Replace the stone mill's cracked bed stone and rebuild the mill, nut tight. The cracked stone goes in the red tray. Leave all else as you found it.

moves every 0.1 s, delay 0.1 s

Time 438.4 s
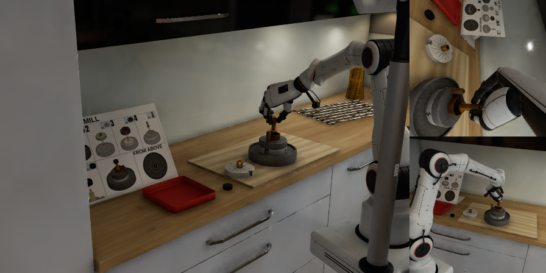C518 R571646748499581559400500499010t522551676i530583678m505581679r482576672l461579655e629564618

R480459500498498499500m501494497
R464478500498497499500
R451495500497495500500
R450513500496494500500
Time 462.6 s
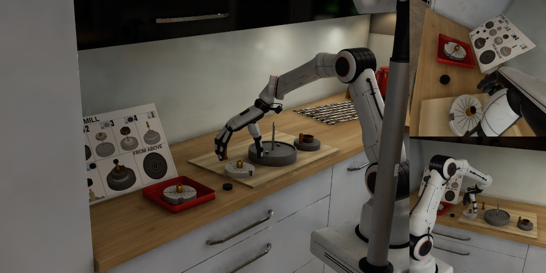C518 R534673709500600500400500492127t521492676i530640678m505641678r482641673l461641649e614572632

R502513500
R502524499
R502529499
R502523499
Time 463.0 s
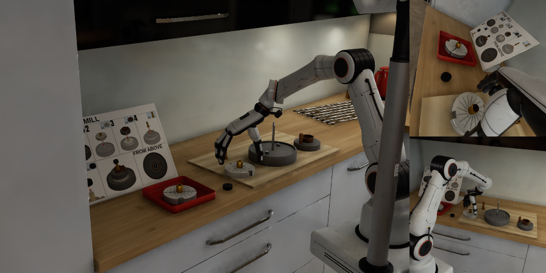C518 R534679709500600500400500492127t521492676i530640678m505641678r482641673l460641649e613574634

R501511499
R501503499
hold
hold
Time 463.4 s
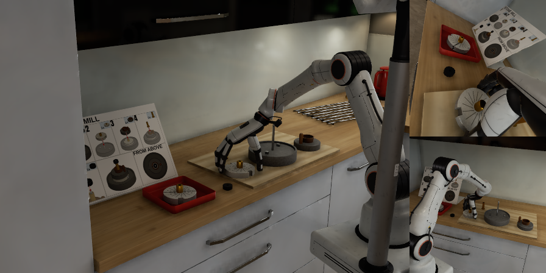C518 R534686709500600500400500492127t521492676i530640678m505641678r482641673l461641649e612575636

hold
Rt500507500i500495500m501495500r500495500
Rt500512500i500489500m501489500r500489500l500496502
Rt500504500i500497500m501500500r500494500l500495503
Rt500511501i500495501m500497500r500495500l500492504
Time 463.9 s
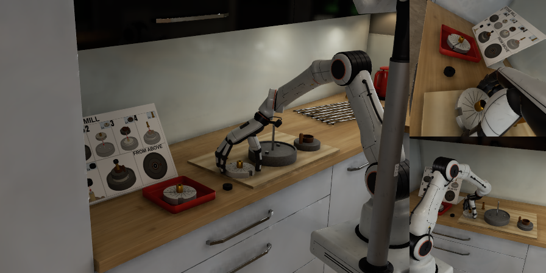C518 R534686709500600500400500492115t522499677i530635678m506636678r482636673l461640649e612575636

Rt501523501i500489501m500495500
Rt502540498i499479501m500487499r500496500l500496502
R501494500t502543497i499476501m500487500
R500485500t502543496i499475500m500487499r500497500l500498501
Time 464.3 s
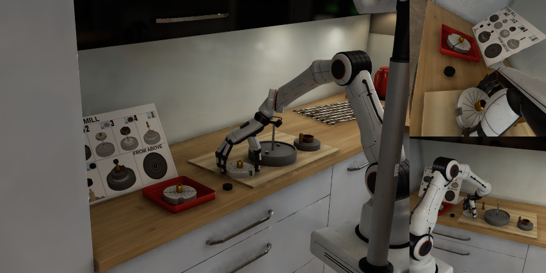C518 R535686709500600500400500492107t522505677i530633678m506634678r482630673l460632653e612575636

R503473503500503500500t501540497i499476501
R508463508500510500500t501538497
R512460513500516500500t501535498i499477501
R514463515500518501500t501534498m500487500
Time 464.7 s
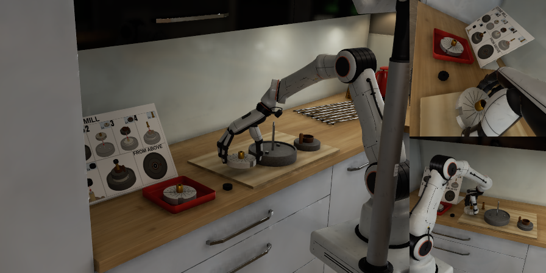C518 R537674711500600500400500502107t521506677i530634678m506634678r482628673l460630654e614572632

R514467515501518500500i499478501m500488500
R514468515501519500500t501533498
R514468514500519500500
R515469514500518500500
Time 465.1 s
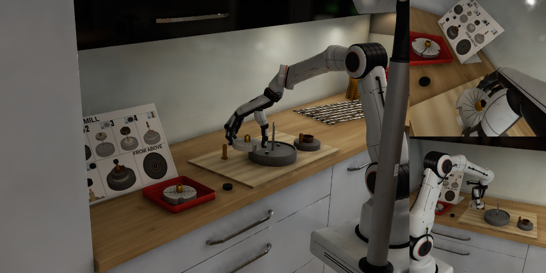C518 R542662717500600500404500527107t521506677i530634678m506635678r482628673l460630654e619568625

R515470516501518499500
R515472516501518499500
R515473517501518500500
R516475517501518500500
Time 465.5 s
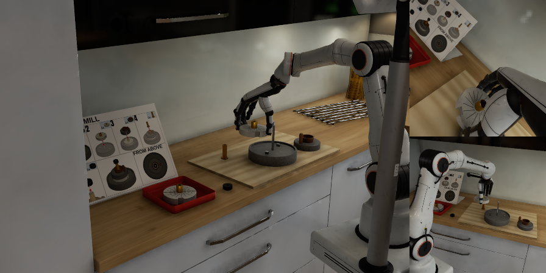C518 R549649725500600499417500556107t521506677i530634678m506635678r482628673l460630654e622565620

R518478519502518499500
R519482520501518499500
R520487522501519499500
R522493524501519499500
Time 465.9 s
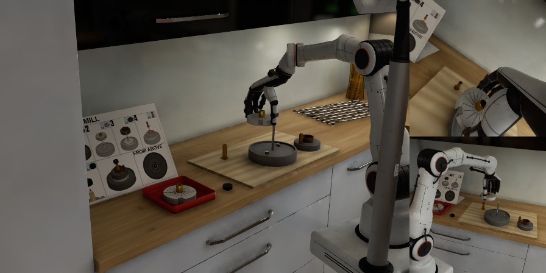C518 R556642733499600499434500575107t521506677i530634678m506635678r482628673l460630654e624564618

R523498525501518499500
R524500526501518499500
R521501522501515499500
R515500515501510499500
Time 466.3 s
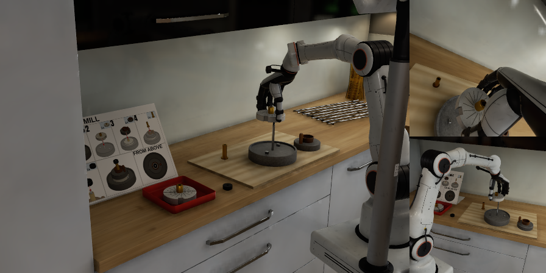C518 R567641745499600499461501592107t521506677i530634678m506635678r482628673l460630654e624565621

R508500508501506499500
hold
R501498499
R501498499
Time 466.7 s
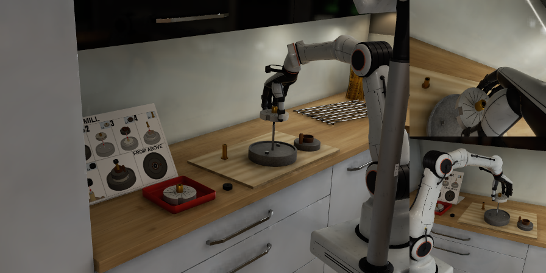C518 R570642749499600499469501595107t521506677i530634678m506635678r482628673l460630654e623566623

R501498499501500499500
hold
hold
R500500499
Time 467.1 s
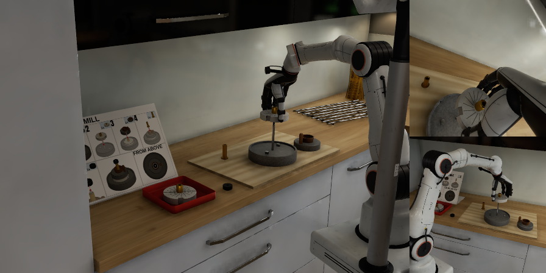C518 R570642748500600500469500595107t521506677i530634678m506635678r482628673l460630654e623566623

R500505498
R500508498500499500500
R501511498
R502517499
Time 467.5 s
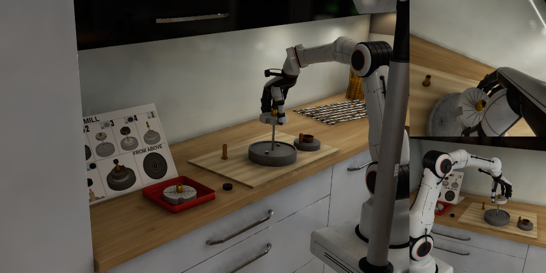C518 R570646748500600500468500595107t521506677i530634678m506635678r482628673l460630654e623566623

R501525499
R501534499
R501539499
R501541499
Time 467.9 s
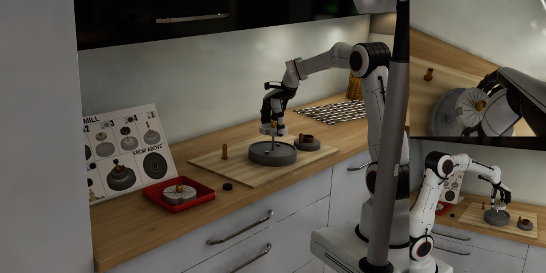C518 R570659748500600500468501595107t521506677i530634678m506634678r482628673l460630654e622567625

R501540499
R501528498
R501515498
R501505499
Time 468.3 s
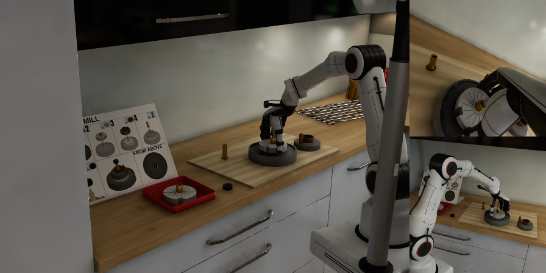C518 R570675748500600499468501595107t521506677i530634678m506635678r482628673l460630654e620570630

R501503499
R501501499
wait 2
R501502499t500516500i499489501m501494500
Rt500499500i500499500m500499500
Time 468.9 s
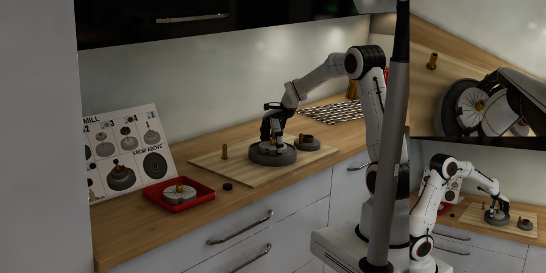C518 R570677748500600500468500595107t521505677i530634678m506635678r482628673l460630654e620570631

Ri500501500m500501500r500501500l500501500
R501500499t500499500i500502500m500502500r500502500l500502499
R501493499t500499500i500502500m500503500r500503500l500503499
R501483499t500498500i500502500m500503500r500504500l500504498
R505472503502497499500t500488500i500504501m500508500r500513500l500510496
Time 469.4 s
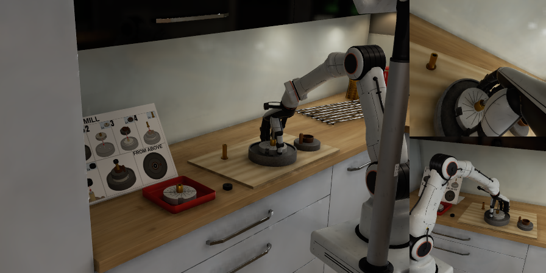C518 R570675748500600500468500595113t521502677i530636678m506637678r482630673l461631654e620570631

R511468507503494497500i500506500m500505500l500510495
R517478512504490496500i500503500m500502500l499509496
R522493516505487494500l499506497
R524500518506485494500
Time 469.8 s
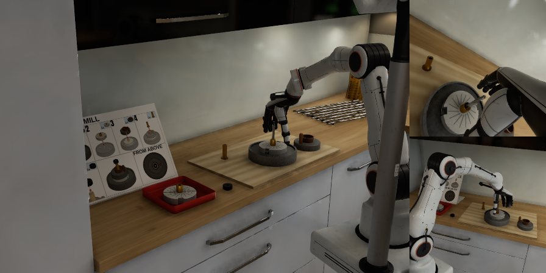C518 R576665753505600506457497590130t521491677i530642678m506643678r482643673l461637651e623568628

R525500517507485494500
R526499516507486494500
R525498517507486494500
R525499517507485494500i500501500
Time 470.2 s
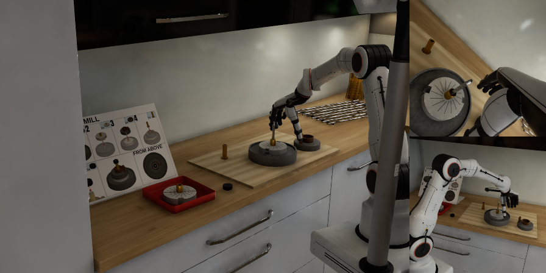C518 R585665760512598516439494579130t521491677i530641678m506642678r482643673l461638650e626570632

R525500517507485493500
R525501517507486493500
R525500517507486494500
R526501516506485494500
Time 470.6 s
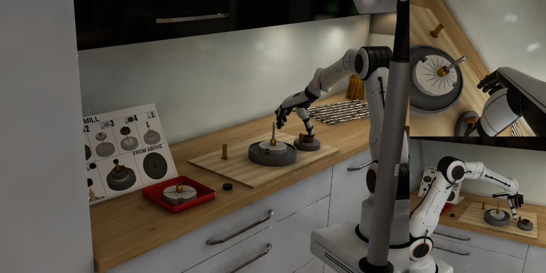C518 R597665770517594531421494561130t521491677i530643678m506642678r482643673l461639650e629572636

R526500516506485494500
R525502516507486494500
R523502516507487494500
R518503512505490495500
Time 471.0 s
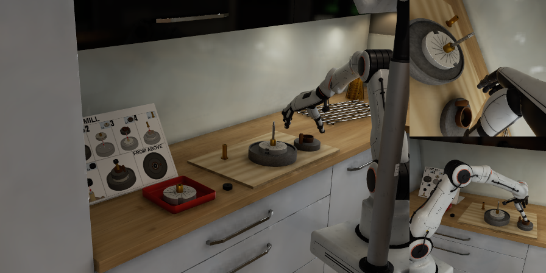C518 R608666778517588544409497541130t521491677i530643678m506642678r482643673l461639650e633575641

R511502507503493497500
R506501502
hold
hold
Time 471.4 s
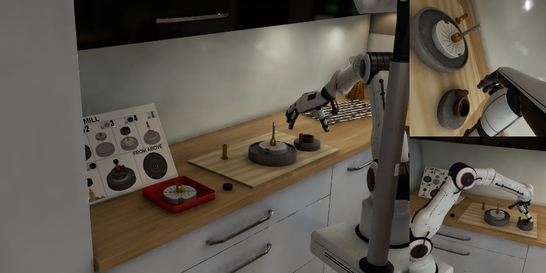C518 R613667781516586549405500533130t521491677i530643678m506642678r482643673l461639650e636577645

hold
R499504500
R499511501
R500523501
R500532500
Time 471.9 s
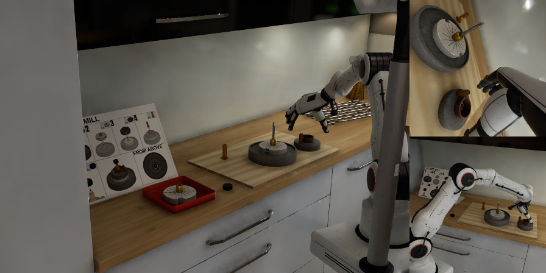C518 R613669782517586549406500533130t521491677i530643678m506642678r482643673l461639650e636578646

R501533499
R500528498
R500517498
R500510498
